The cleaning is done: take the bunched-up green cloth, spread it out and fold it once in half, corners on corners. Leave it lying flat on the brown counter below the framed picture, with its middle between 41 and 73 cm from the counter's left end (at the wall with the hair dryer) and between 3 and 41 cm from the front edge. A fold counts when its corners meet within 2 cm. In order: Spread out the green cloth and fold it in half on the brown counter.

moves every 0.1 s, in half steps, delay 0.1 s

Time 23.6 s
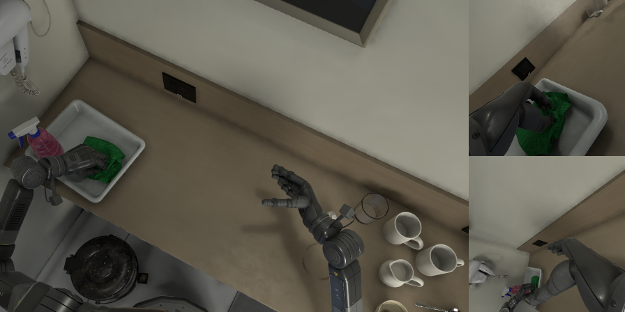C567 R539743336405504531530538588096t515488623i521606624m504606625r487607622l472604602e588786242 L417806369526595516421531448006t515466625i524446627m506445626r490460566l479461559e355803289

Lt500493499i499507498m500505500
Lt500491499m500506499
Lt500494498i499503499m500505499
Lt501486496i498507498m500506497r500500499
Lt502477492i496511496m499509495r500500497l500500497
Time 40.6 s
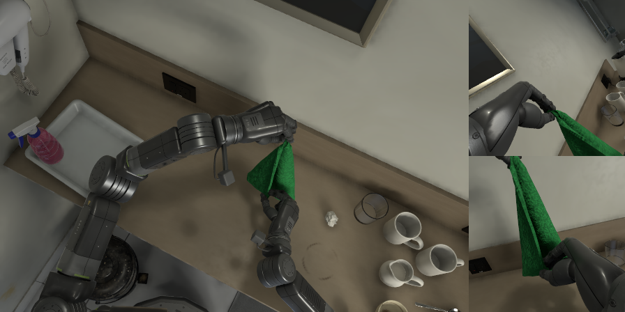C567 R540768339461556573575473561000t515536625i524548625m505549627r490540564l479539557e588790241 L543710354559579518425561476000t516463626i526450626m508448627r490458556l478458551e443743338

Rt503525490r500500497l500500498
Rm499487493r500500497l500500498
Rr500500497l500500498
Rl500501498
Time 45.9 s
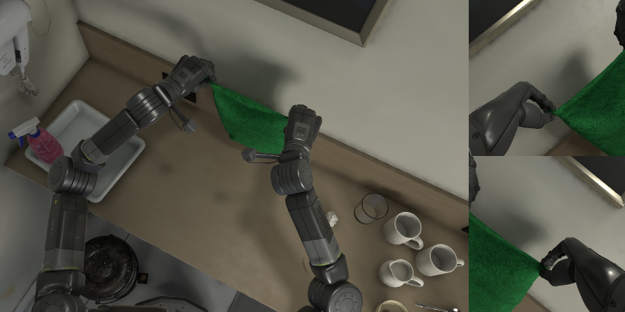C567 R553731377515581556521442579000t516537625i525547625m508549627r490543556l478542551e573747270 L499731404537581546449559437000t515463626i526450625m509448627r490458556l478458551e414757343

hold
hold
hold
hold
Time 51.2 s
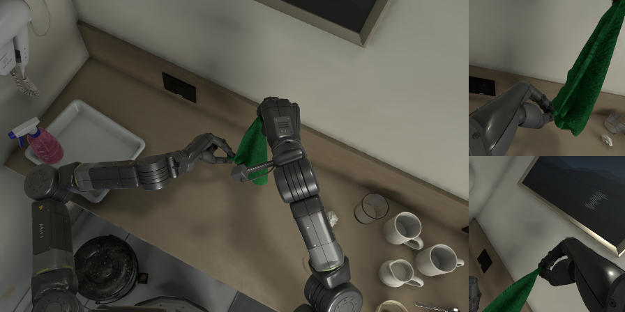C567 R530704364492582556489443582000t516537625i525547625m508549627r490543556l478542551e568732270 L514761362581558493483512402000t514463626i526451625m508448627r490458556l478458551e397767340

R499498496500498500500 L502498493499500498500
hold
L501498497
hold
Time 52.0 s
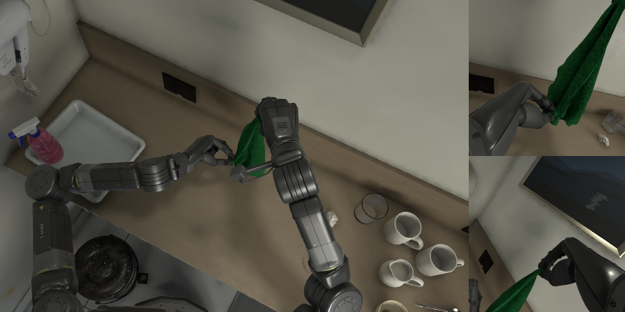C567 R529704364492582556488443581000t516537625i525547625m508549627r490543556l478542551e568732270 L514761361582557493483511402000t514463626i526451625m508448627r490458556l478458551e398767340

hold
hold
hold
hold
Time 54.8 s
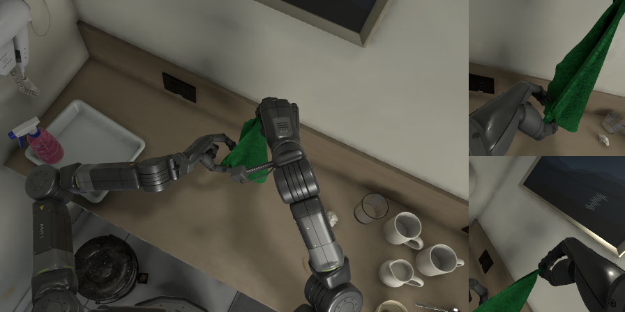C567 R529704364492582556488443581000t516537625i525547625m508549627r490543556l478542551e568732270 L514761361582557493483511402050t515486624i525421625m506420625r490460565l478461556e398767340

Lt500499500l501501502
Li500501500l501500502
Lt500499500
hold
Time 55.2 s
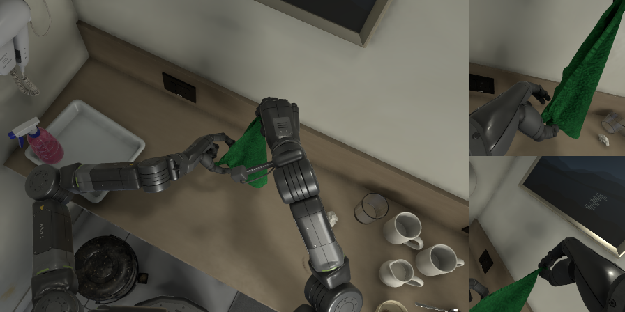C567 R529704364492582556488443581000t516537625i525547625m508549627r490543556l478542551e568732270 L514761361582557493483511402052t515487624i524419625m507419625r490460566l479461559e398767340

L499498498
L497500497
L493500498
L489502498
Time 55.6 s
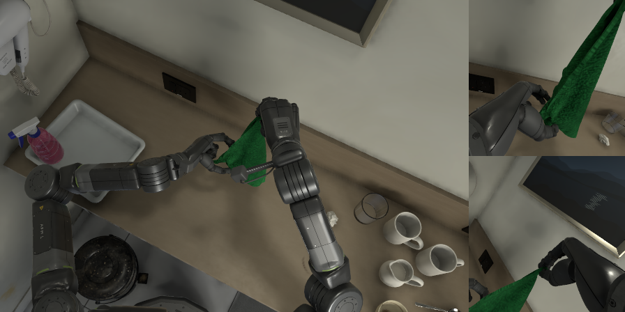C567 R529704364492582556488443581000t516537625i525547625m508549627r490543556l478542551e568732270 L514761361582557493483511402052t515487624i524420625m507419625r490460566l479461559e397767340

L484504497
L480506497
L474504499
L468500499
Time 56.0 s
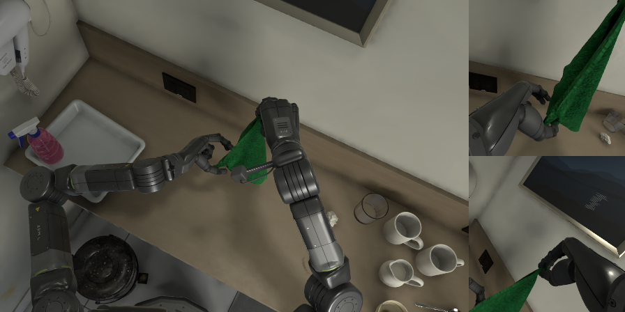C567 R529704364492582556488443581000t516537625i525547625m508549627r490543556l478542551e568732270 L510762361582557493484511402052t515487624i524420625m507419625r490460566l479461559e394768339

L465494498
L465488498
L468482499e468484488
L474482499
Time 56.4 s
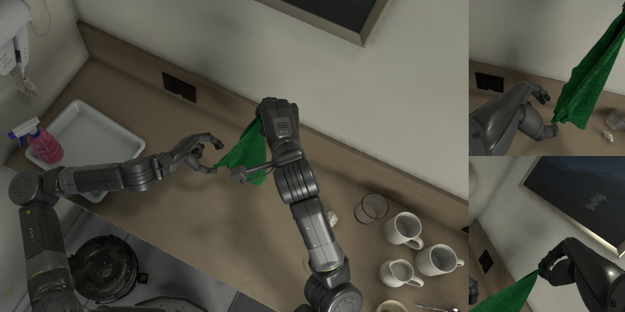C567 R529704364492582556488443581000t516537625i525547625m508549627r490543556l478542551e568732270 L504761361582557493484511402052t515487624i524420625m507419625r490460566l479461559e388768337

R503498497 L482484498
L490492497
hold
hold
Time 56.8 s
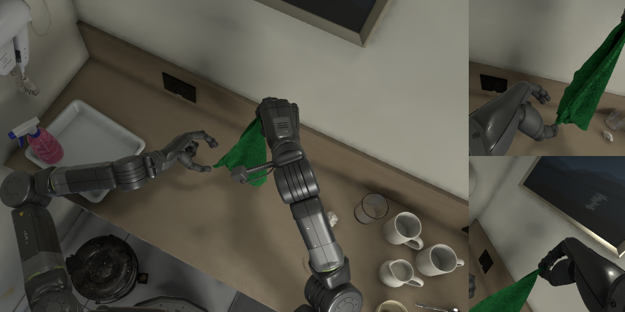C567 R529704364492582556488443581000t516537625i525547625m508549627r490543556l478542551e568732270 L500759362582557493484511402052t515487624i524420625m507419625r490460566l479461559e384766336

hold
hold
hold
hold
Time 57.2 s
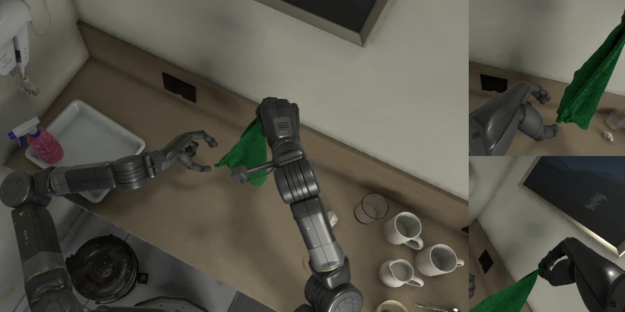C567 R530704364492582556488443581000t516537625i525547625m508549627r490543556l478542551e568732270 L500759362582557493483511402052t515487624i524420625m507419625r490460566l479461559e384766336

hold
hold
hold
hold
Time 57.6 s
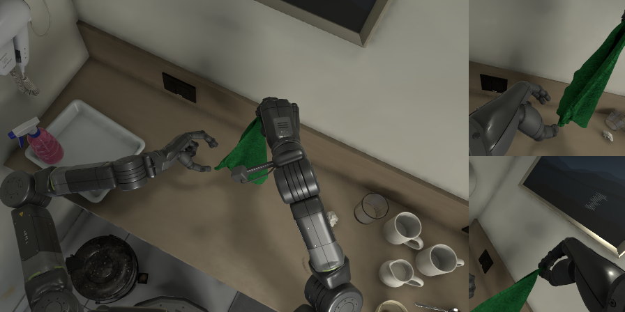C567 R530704364492582556488443581000t516537625i525547625m508549627r490543556l478542551e568732270 L500759362582557493483511402052t515487624i524420625m507419625r490460566l479461559e384766336

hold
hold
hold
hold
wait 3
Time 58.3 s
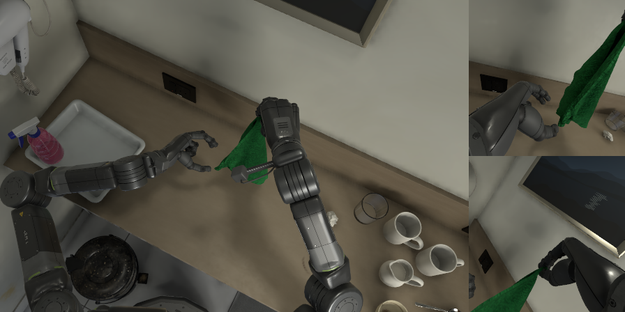C567 R530704364492582556488443581000t516537625i525547625m508549627r490543556l478542551e568732270 L500759362582557493483511402052t515487624i524420625m507419625r490460566l479461559e384766336

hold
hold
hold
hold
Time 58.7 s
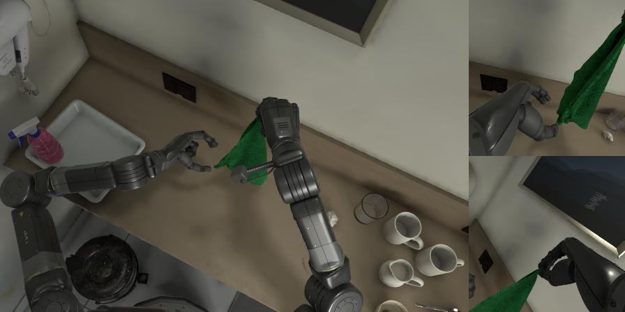C567 R530704364492582556488443581000t516537625i525547625m508549627r490543556l478542551e568732270 L500759362582557493483511402052t515487624i524420625m507419625r490460566l479461559e384766336

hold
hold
L501494497498500501500m500501500
L506480498490504497500t500495500i500505500m500505500
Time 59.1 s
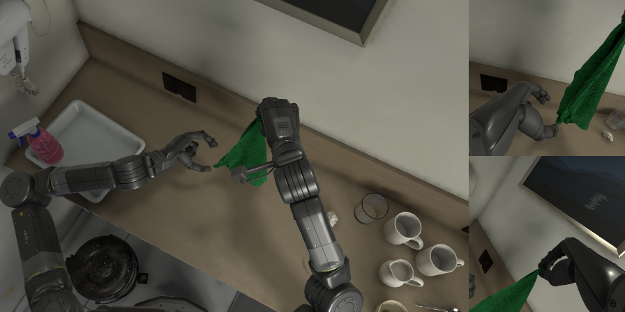C567 R530704364492582556488443581000t516537625i525547625m508549627r490543556l478542551e568732270 L500759362582557493483511402052t515487624i524420625m507419625r490460566l479461559e384766336

L513462495482508496500
L526458489475512494500i500505500m500505500
L536466483475512496500t500496500i500505500m500505500
L542488480480510497500t500496500i500505500m500505500
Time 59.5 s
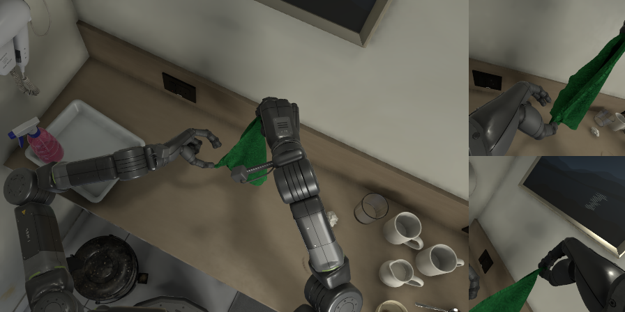C567 R529704364492582556488443581000t516537625i525547625m508549627r490543556l478542551e568732270 L503753360583553481478499402042t515482624i524425625m507425625r490460566l479461559e387763337

L542502480t500496500i500505500m500505500
L532512484496502499500t500496500i500505500m500505500
L521510488t500496500i500505500m500505500
L510504492t500496500i500505500m500505500
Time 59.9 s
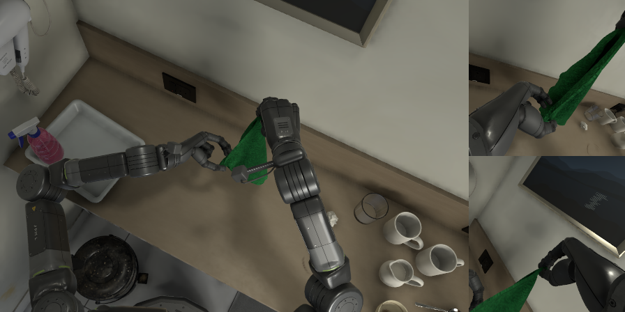C567 R530704364492582556488443581000t516537625i525547625m508549627r490543556l478542551e568732270 L511754357582551474475492404031t515477624i524431625m506431625r490460566l479461559e394764339

Lt500496500i500505500m500505500
Lt500496500i500505500m500505500
Lt500496500i500505500m500505500
Lt500495500i500505500m500505500
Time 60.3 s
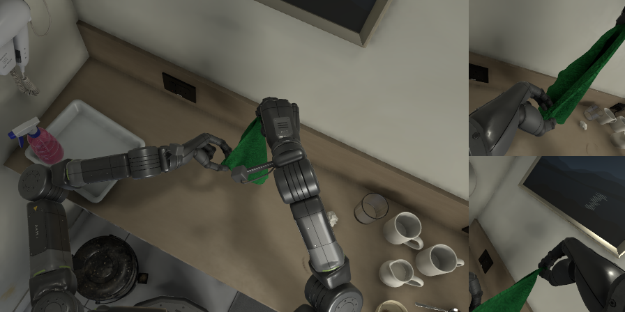C567 R529704364492582556488443581000t516537625i525547625m508549627r490543556l478542551e568732270 L511754357582551474475492404020t515473624i524438626m506438625r490460566l479461559e395764340

Lt500495500i500506500m500505500
Lt500495500i500506500m500505500
Lt500495500i500506500m500506500
L501498497t500495500i500506500m500506500
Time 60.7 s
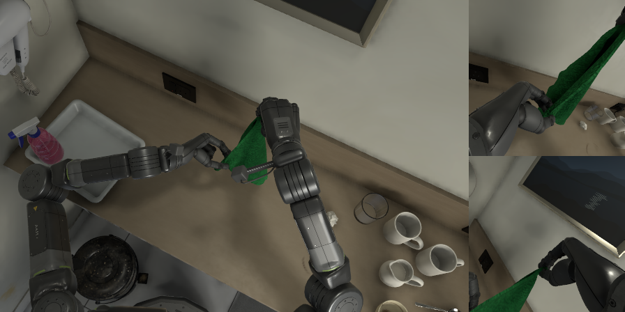C567 R530704364492582556488443581000t516537625i525547625m508549627r490543556l478542551e568732270 L511754357582551474475492404008t515467624i524444626m506444626r490460566l479461559e395764340

Lt499495500i500506500m500506500
Lt499495500i499506499m500506500
Lt500495500m500505500
Lt500493499i499503499
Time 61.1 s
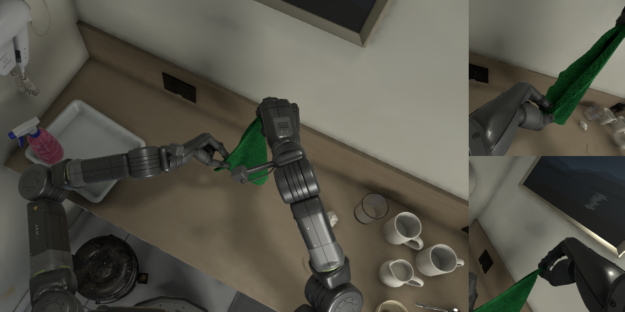C567 R530704364492582556488443581000t516537625i525547625m508549627r490543556l478542551e568732270 L511754357582551474475492404000t515464625i524451625m507449627r490460566l479461559e395764340

Lt500492498i499503499m499505498
Lt501483494i498508497m498509495r500499498l500500498
Lt502475490i496511495m498513492r500500497
Lt503474489i496512495m498514492l501500497
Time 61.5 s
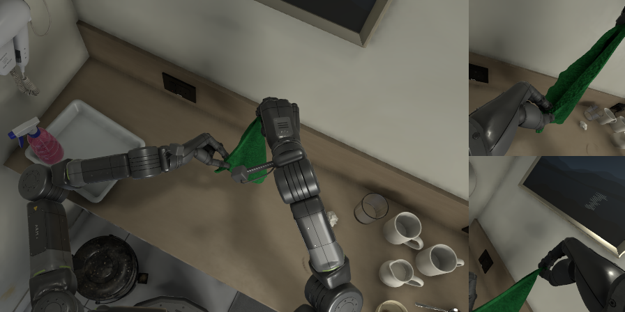C567 R530704364492582556488443581000t516537625i525547625m508549627r490543556l478542551e568732270 L511754357582551474475492404000t515463625i524452625m506450627r490460565l479461558e395764340

Lr500500497
Lr500500497l501499498
Ll500500498
Lr500500497l500500498
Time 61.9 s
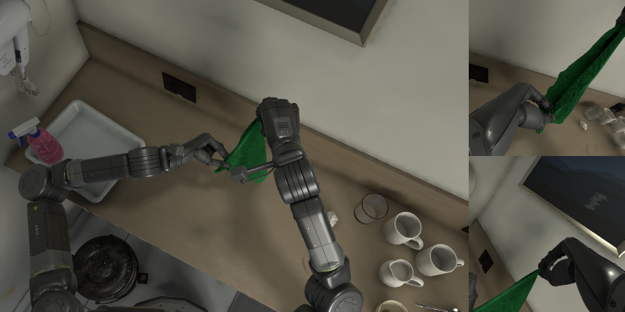C567 R530704364492582556488443581000t516537625i525547625m508549627r490543556l478542551e568732270 L511754357582551474475492404000t516463625i525453625m508451627r490460562l479460555e395764340

Li495510496l500500498
Lr500499497l500499498
Lr500499497l500499498
Lt502474490
R502498495500502500500 L496496501503498503500r500499498l500499499
R508500493500504500500 L491492505507498508500l500499499
